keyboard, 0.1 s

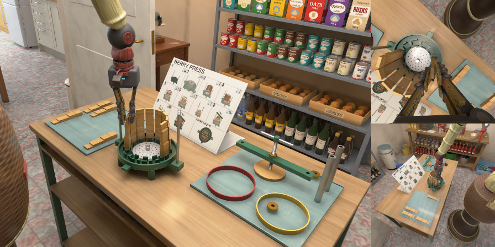R -179 492 921, 1 100 1, -100 1 3, 17. Base. Camera 678, 2 48 88, 100 -4 0

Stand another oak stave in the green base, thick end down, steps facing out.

> z3
